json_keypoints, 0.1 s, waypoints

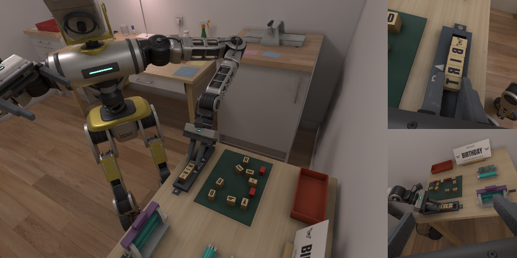R 330 -123 361, 53 71 -46, 74 -66 -15, 110. L 386 197 35, 41 -52 -75, -79 -61 0, 23. Base. Camera 885 39 605, -73 25 -64, 39 92 -8
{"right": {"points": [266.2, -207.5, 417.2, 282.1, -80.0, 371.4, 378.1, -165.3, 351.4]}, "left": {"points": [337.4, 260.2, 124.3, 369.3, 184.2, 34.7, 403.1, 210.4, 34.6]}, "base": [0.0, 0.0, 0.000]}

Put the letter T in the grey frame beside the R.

{"right": {"points": [266.6, -208.4, 417.4, 282.4, -80.8, 371.7, 378.5, -166.1, 351.7]}, "left": {"points": [336.4, 261.2, 123.8, 367.2, 183.7, 34.4, 404.0, 212.3, 34.4]}, "base": [-0.1, 0.0, 0.000]}
